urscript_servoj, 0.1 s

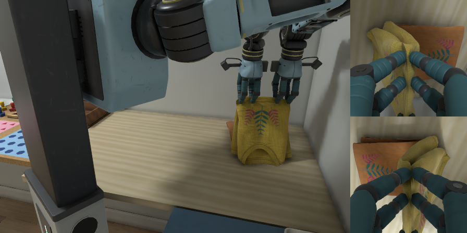R joints 110 42 -122 91 -74 63 -2, 543 -200 204, 11 11 -99, -70 -70 -16, 0, tips 19 -5 131, 19 11 133, -19 10 132, -19 -7 131. L joints 90 -14 -95 62 -96 91 121, 462 -118 204, 12 11 -99, 69 70 16, 0, tips 19 7 131, 19 -9 132, -19 -9 132, -19 9 132. Torso joints 756. Base. Camera -239 -548 465, 62 69 -38, 74 -67 -2
servoj([1.9265, 0.7313, -2.1223, 1.5927, -1.2990, 1.1074, -0.0422]) # right
rq_move(255) # right
set_thumb([0.019, -0.005, 0.131]) # right
set_index([0.019, 0.011, 0.133]) # right
set_middle([-0.019, 0.010, 0.132]) # right
set_ring([-0.019, -0.007, 0.131]) # right
servoj([1.5754, -0.2367, -1.6518, 1.0841, -1.6735, 1.5810, 2.1190]) # left
rq_move(254) # left
set_thumb([0.019, 0.007, 0.131]) # left
set_index([0.019, -0.009, 0.132]) # left
set_middle([-0.019, -0.009, 0.132]) # left
set_ring([-0.019, 0.009, 0.132]) # left
set_torso([0.756])
set_base([0.000, 0.000, 0.0000])

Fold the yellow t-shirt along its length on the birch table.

servoj([1.8752, 0.6724, -2.1066, 1.5230, -1.2959, 1.0659, -0.0480]) # right
set_thumb([0.018, 0.026, 0.109]) # right
set_index([0.019, -0.036, 0.095]) # right
set_middle([-0.019, -0.034, 0.096]) # right
set_ring([-0.019, 0.035, 0.096]) # right
servoj([1.5590, -0.2064, -1.6776, 1.0789, -1.6938, 1.5590, 2.0873]) # left
rq_move(255) # left
set_thumb([0.018, -0.023, 0.111]) # left
set_index([0.019, 0.035, 0.095]) # left
set_middle([-0.019, 0.033, 0.097]) # left
set_ring([-0.019, -0.035, 0.095]) # left
set_base([0.000, 0.000, 0.0001])
